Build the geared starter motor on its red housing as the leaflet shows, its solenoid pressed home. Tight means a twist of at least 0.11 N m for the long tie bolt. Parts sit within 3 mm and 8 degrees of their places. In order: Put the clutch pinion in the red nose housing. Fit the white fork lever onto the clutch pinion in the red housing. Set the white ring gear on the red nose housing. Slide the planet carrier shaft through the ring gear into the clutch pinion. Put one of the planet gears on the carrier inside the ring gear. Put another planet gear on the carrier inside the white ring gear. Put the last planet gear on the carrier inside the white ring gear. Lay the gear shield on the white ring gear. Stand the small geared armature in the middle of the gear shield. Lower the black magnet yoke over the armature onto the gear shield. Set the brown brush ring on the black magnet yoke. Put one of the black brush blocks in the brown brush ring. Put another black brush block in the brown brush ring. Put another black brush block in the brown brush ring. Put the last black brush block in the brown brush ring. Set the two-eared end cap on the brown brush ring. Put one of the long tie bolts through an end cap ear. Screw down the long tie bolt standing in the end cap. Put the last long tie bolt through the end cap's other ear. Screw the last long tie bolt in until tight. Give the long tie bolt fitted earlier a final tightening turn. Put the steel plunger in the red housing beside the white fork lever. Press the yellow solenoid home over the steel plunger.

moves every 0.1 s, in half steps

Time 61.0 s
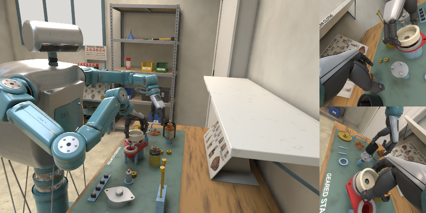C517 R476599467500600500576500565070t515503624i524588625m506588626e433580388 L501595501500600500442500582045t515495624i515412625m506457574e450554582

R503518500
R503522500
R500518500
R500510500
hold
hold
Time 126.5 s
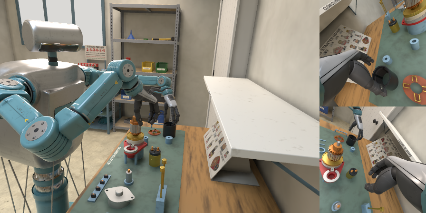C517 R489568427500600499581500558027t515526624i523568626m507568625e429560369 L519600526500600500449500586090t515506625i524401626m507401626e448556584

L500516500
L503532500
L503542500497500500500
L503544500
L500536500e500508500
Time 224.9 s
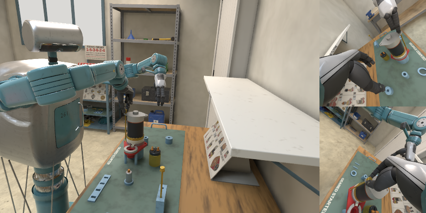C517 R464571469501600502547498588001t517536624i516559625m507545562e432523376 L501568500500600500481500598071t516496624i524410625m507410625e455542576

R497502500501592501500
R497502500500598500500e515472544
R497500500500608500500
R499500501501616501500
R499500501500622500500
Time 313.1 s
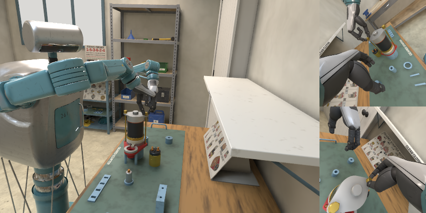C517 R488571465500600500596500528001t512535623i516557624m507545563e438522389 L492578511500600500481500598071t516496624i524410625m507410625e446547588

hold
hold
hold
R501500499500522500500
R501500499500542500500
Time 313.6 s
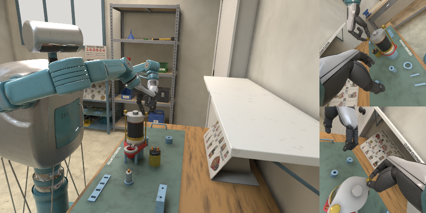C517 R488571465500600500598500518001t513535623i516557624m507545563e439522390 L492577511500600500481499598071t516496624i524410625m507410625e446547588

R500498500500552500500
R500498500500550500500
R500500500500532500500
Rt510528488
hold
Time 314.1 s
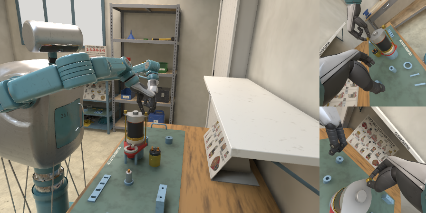C517 R488571465500600500600500490001t513535623i516557624m507545563e440519397 L492578511500600500481500598071t516496624i524410625m507410625e446547588

hold
hold
R500500500500518500500
R500500500500534500500e504488533
R500500500500542500500
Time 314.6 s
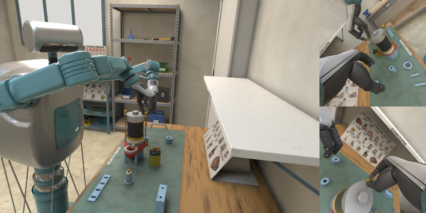C517 R488571465500600500597500475001t513535623i516557624m507545563e441518400 L492578511500600500481499598071t516496624i524410625m507410625e446547588

R500500500500538500500t511528487i505478490
R500500500500524500500
R500500500500510500500
hold
hold
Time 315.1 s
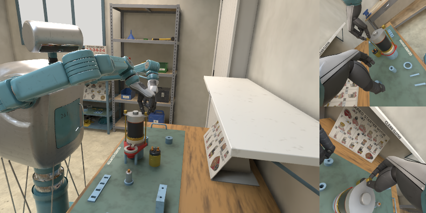C517 R487571465500600500592500462001t513535623i516558624m507545563e441518405 L492578511500600500481500598071t516496624i524410625m507410625e446547588

R500500500499528501500
R500500500499550501500
R500500500500540500500
hold
R500500500500504500500
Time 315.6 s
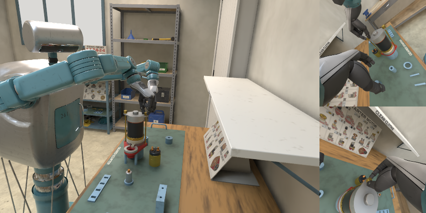C517 R487571465500600500580500441001t513535623i516558624m507545563e442518411 L492578511500600500481499598071t516496624i524410625m507410625e446547588

R500500500
hold
Rt513528487
hold
R500500500500512500500e498494513
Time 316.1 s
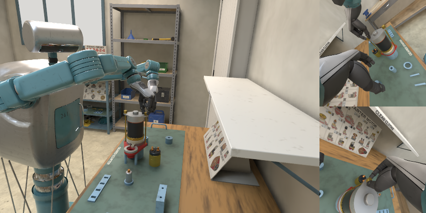C517 R487571465500600500580500440001t513535623i516558624m507545563e442518411 L492578511500600500481500598071t516496624i524410625m507410625e446547588

R500500500500532500500
R500500500500536500500
R500500500500522500500
hold
hold
hold
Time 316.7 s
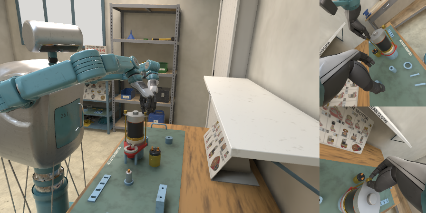C517 R487571465500600500568500426001t513535623i516558624m507545563e443518416 L492578511500600500481499598071t516496624i524410625m507410625e446547588

R500500500500528500500
R500500500500552500500
R500500500499542501500t514529486i504478490
hold
hold
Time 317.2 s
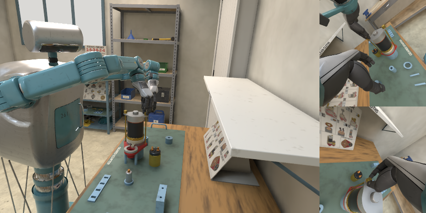C517 R487571465499600500547500412001t513536623i518558624m507545563e443520422 L492578511500600500481499598071t516496624i524410625m507410625e446547588

Ri502477489
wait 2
Rt508515495i500487495
Rt500501500i501500500
Rt500499500i500501500
Rt501499500i501502500
Rt502499500i500502500
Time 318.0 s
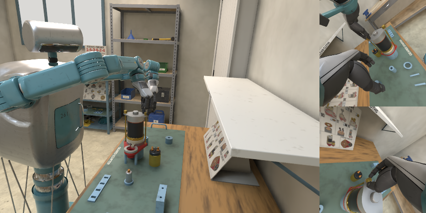C517 R487571465499600500547500412005t513533624i519560624m507545563e443520422 L492578511500600500481500598071t516496624i524410625m507410625e446547588

hold
hold
Rt501501499i500499500
Rt501501499i500498500
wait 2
R500500500501460499500
R501500501501420499500e493480426
R500498500501402499500i500498499
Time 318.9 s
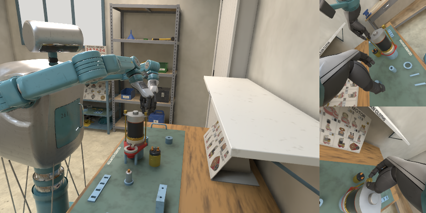C517 R488571465500600500570500428005t514532623i519560625m507545563e443518415 L492578511500600500481500598071t516496624i524410625m507410625e446547588

R500498500501402499500
R500500500500402500500e487508406
R500500500500402500500
R500500500500402500500t501500501i497502501m499499511
R501500499500408500500t502509498i498495498m499499510e485532428
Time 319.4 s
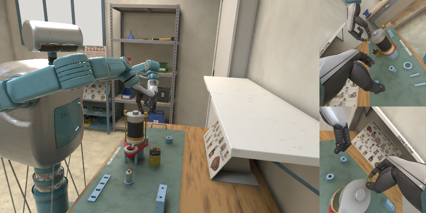C517 R487571465500600500600500509005t515532623i518560624m507544565e439521393 L492578511500600500481500598071t516496624i524410625m507410625e446547588

R501500499501442499500t503524491i501479491m500500506
R501500499503478500500t505539480i506464479m500500498
Rt506542475i509462475
R503500500499504501500t504537480i507466480m500500497
R500500500499522501500t503531485i506472485m500500497
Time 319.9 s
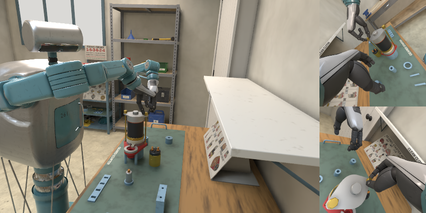C517 R487571465500600501594500534000t516535623i516557624m506544569e438524387 L492577511500600500481500598071t516496624i524410625m507410625e446547588

R500500500500542500500t502524490i504479490m500500497
R501500499500554500500m500500497
R501500499500556500500t503520493i503483493m500500497e508478545
R501500499500556500500m500500497
R500500497500552500500t507525490i504479491m500501498
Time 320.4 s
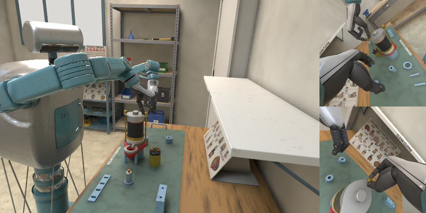C517 R487571465500600501600500491001t511535623i517557624m507544564e440519397 L492578511500600501481499598071t516496624i524410625m507410625e446548588

R500500497500532500500t509530486i504475487
R499500496497512500500t511534483i506471484m500501499
Rt514538480i507468481
Rt514541476i507465477
R500500497500500500500t515542474i507463475
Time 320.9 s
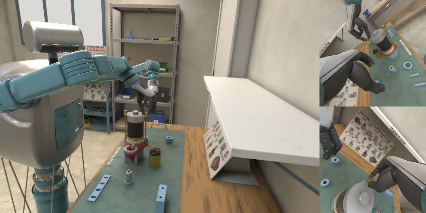C517 R488571466501600500597499476000t508536622i517556623m507545562e441518401 L492578511500600500481500598071t516496624i524410625m507410625e446547588

hold
Rt516542474
Rt509523490i503480490
Rt500499500i499500500
Rt500499500i500501500
Rt501499500i501502500
R499500496t501499500i501502500
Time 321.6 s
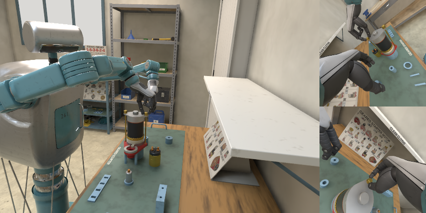C517 R488571465501600500597499476004t507533623i517559624m507545562e441518401 L492578511500600500481500598071t516496624i524410625m507410625e446547588

hold
hold
R499500501
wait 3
R500482500i500499499
R499464501500498500500
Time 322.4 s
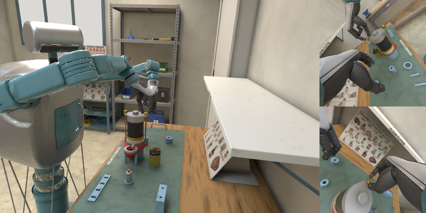C517 R488569465501600500597500477005t508533623i518560624m507545562e441518400 L492578511500600500481500598071t516496624i524410625m507410625e446547588

R493466501500486500500
R484482501500472500500t503497501i499502501m500499505e489490474
R477494503499456501500t505497501i498503502m500498507e486496457
R470496504499442501500t505498501i498503502m500498508
R462498507501426501500t504499501i499502501m500498504
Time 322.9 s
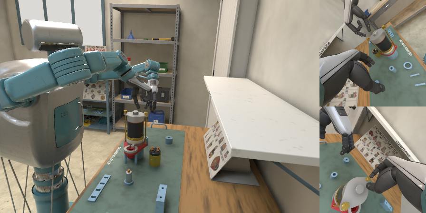C517 R482565466500600500599500513008t513530624i516563625m507543570e438516393 L492577511500600500481500598071t516496624i524410625m507410625e446547588

R459500506501414501500m500499503
R453502506500406500500m500500502
R449502508500402500500t501500500
R452502508500408500500m500501502
R459502506500418500500e500534483
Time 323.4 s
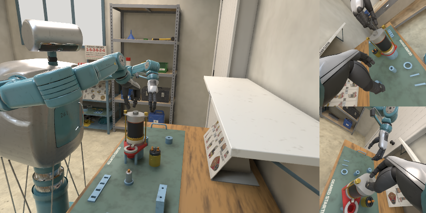C517 R470565468500600500557500582008t515530624i516563625m507543573e435527380 L492578511500600500481500598071t516496624i524410625m507410625e446547588

R467502507499430501500e504528493
R474504505499442501500m500501501e508526503
R480508503500458500500
R486516503500474500500
R493526501500486500500
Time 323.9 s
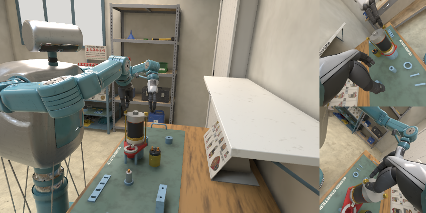C517 R464568469500600500520500598009t515530624i516563625m507543574e437533379 L492577511500600500481500598071t516496624i524410625m507410625e446547588

R497530500
R500522500
R500508500
hold
hold
R501498499500498500500
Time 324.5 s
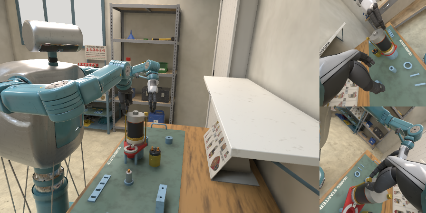C517 R464571469500600500519500598009t515530624i516563625m507544574e437536379 L492578511500600500481500598071t516496624i524410625m507410625e446547588

R503498497501496501500t501502500i500498500
R503500500501496501500t500504500i500495500
Rt500504500
Rt500504500
Rt501507498i501492497m500500499
Rt502518493i503482492m500500497
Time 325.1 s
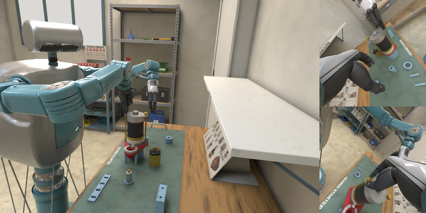C517 R464571469500600500517500599003t515534624i516559625m507544574e437537379 L492578511500600500481500598071t516496624i524410625m507410625e446547588

R499500499500506500500t503528487i505473486
R499500499500534500500i505473487m500500497
R499498499499566501500t503527488m500500497
R499498499499582501500m500500497
R499498499500586500500t506526488i504472486m500500497e491442511
